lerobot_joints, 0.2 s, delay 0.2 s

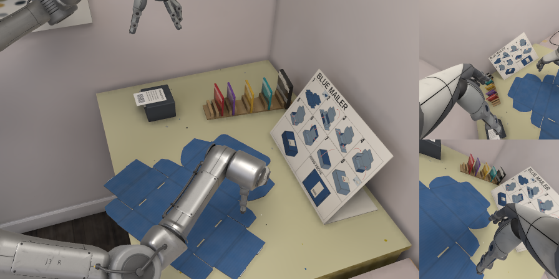R joints 55 23 -39 69 55 -66 -6, 786 -83 129, -4 -3 -100, 69 72 -5, 104, tips 9 -10 133, 25 112 135, 6 113 135, -11 113 131. L joints 70 60 -28 119 69 -108 60, 626 252 508, 0 0 -100, -100 0 0, 104, tips 9 10 133, 25 -112 135, 6 -113 135, -11 -113 131. Torso joints 796. Base. Camera 442 -733 1074, 23 67 -71, 95 -32 1
{"right_j1.pos": 55.3, "right_j2.pos": 22.5, "right_j3.pos": -39.4, "right_j4.pos": 68.7, "right_j5.pos": 54.9, "right_j6.pos": -66.2, "right_j7.pos": -6.4, "right_grip.pos": 100, "right_thumb_x.pos": 8.7, "right_thumb_y.pos": -10.1, "right_thumb_z.pos": 133.0, "right_index_x.pos": 24.9, "right_index_y.pos": 112.3, "right_index_z.pos": 134.9, "right_middle_x.pos": 6.5, "right_middle_y.pos": 112.8, "right_middle_z.pos": 135.3, "right_ring_x.pos": -11.3, "right_ring_y.pos": 113.2, "right_ring_z.pos": 131.3, "left_j1.pos": 69.6, "left_j2.pos": 60.2, "left_j3.pos": -28.2, "left_j4.pos": 119.1, "left_j5.pos": 68.8, "left_j6.pos": -107.5, "left_j7.pos": 60.1, "left_grip.pos": 100, "left_thumb_x.pos": 8.8, "left_thumb_y.pos": 10.0, "left_thumb_z.pos": 133.1, "left_index_x.pos": 24.9, "left_index_y.pos": -112.5, "left_index_z.pos": 134.8, "left_middle_x.pos": 6.5, "left_middle_y.pos": -112.6, "left_middle_z.pos": 135.3, "left_ring_x.pos": -11.3, "left_ring_y.pos": -113.2, "left_ring_z.pos": 131.3, "t1.pos": 795.8, "forward.pos": 0.0, "left.pos": 0.0, "turn_left.pos": 0.0}

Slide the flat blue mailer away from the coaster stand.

{"right_j1.pos": 54.5, "right_j2.pos": 22.5, "right_j3.pos": -40.1, "right_j4.pos": 67.5, "right_j5.pos": 54.0, "right_j6.pos": -65.3, "right_j7.pos": -6.3, "right_grip.pos": 100, "right_thumb_x.pos": 8.8, "right_thumb_y.pos": -9.9, "right_thumb_z.pos": 133.1, "right_index_x.pos": 24.9, "right_index_y.pos": 112.2, "right_index_z.pos": 134.9, "right_middle_x.pos": 6.5, "right_middle_y.pos": 112.7, "right_middle_z.pos": 135.4, "right_ring_x.pos": -11.4, "right_ring_y.pos": 113.0, "right_ring_z.pos": 131.4, "left_j1.pos": 69.6, "left_j2.pos": 60.2, "left_j3.pos": -28.3, "left_j4.pos": 119.1, "left_j5.pos": 68.8, "left_j6.pos": -107.5, "left_j7.pos": 60.1, "left_grip.pos": 100, "left_thumb_x.pos": 8.8, "left_thumb_y.pos": 10.0, "left_thumb_z.pos": 133.1, "left_index_x.pos": 24.9, "left_index_y.pos": -112.5, "left_index_z.pos": 134.8, "left_middle_x.pos": 6.5, "left_middle_y.pos": -112.6, "left_middle_z.pos": 135.3, "left_ring_x.pos": -11.3, "left_ring_y.pos": -113.2, "left_ring_z.pos": 131.3, "t1.pos": 796.5, "forward.pos": 0.0, "left.pos": 0.0, "turn_left.pos": 0.0}
